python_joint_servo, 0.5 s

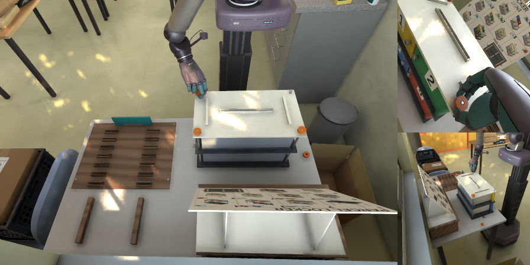R joints 18 59 -39 123 -81 -68 15, 336 -181 255, 0 0 -100, 84 54 0, 20, tips 15 28 124, 24 63 125, 7 64 126, -9 40 59, -21 39 53. Torso joints 926. Base. Camera 999 -123 917, -57 -6 -82, -3 100 -6
arm.servo_j([0.309, 1.026, -0.678, 2.142, -1.414, -1.179, 0.269])
arm.gripper.move(0.020)
arm.move_thumb(0.015, 0.028, 0.124)
arm.move_index(0.024, 0.063, 0.125)
arm.move_middle(0.007, 0.064, 0.126)
arm.move_ring(-0.009, 0.040, 0.059)
arm.move_little(-0.021, 0.039, 0.053)
torso.move(0.926)
base.move(0.000, 0.000, 0.000)

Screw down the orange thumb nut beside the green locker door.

arm.servo_j([0.103, 0.939, -0.489, 2.428, -0.244, -0.816, 0.583])
arm.gripper.move(0.005)
arm.move_thumb(0.017, 0.046, 0.118)
arm.move_index(0.023, 0.056, 0.123)
arm.move_middle(0.006, 0.055, 0.122)
arm.move_ring(-0.010, 0.042, 0.056)
arm.move_little(-0.021, 0.041, 0.052)
